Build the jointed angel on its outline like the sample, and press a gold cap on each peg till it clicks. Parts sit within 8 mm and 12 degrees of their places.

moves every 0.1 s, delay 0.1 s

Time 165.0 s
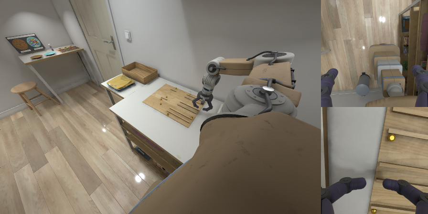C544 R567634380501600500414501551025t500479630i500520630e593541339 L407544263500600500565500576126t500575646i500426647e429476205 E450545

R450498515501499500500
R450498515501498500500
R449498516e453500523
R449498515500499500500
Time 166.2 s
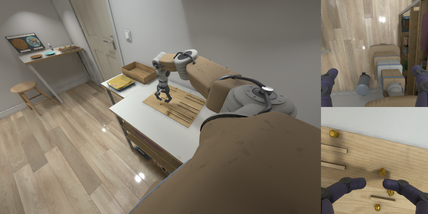C544 R505636401501600499412501547025t500479630i500520630e527547355 L407544262500600500565500576126t500575646i500426647e430476205 E450545

Re489508495
hold
hold
hold
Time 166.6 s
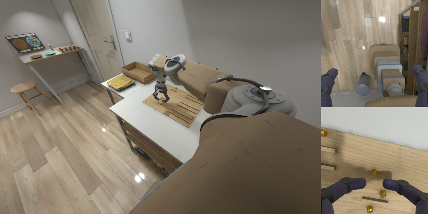C544 R502637403500600500412500547025t500479630i500520630e520550352 L408543262500600500565500576126t500575646i500426647e430476205 E450545

hold
R501503495
R502508494
R502511495
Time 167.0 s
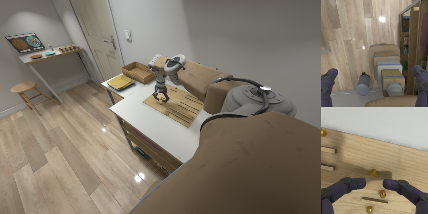C544 R502638402500600500412500547025t500479630i500520630e520551352 L407544262500600500565500576126t500575646i500426647e430476205 E450545

R501512496
R501512497500500500500
R501509497
R501504497
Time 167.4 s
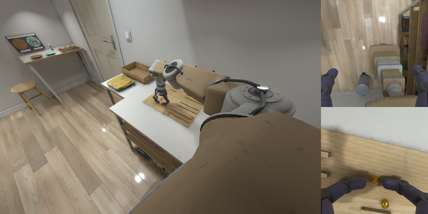C544 R503644402500600500412500547025t500479630i500520630e518556351 L407544262500600500565500576126t500575646i500426647e430476205 E450545

R501500497
hold
Rt500501501i500500501
Rt500506501i500495501
Rt500503499i500496499
